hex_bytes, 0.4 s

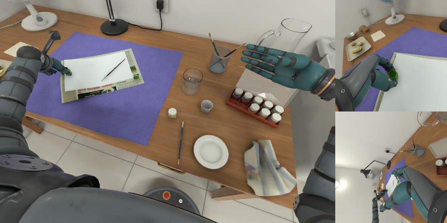R 219 236 309, -97 -17 17, 8 43 90, 96, tips 15 -12 123, 21 106 124, 4 106 125, -13 107 122, -28 104 102. L -459 483 511, 19 94 28, 83 0 -56, 23, tips 15 -26 125, 24 -64 126, 7 -64 125, -10 -41 60, -22 -41 54. Camera 1282, 0 85 53, 100 0 0

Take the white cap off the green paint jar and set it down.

8008008008008008000008008008008008008008008008008008008008008008007DD7FC846800800800EA0800800800800800800800800800800800800800800800
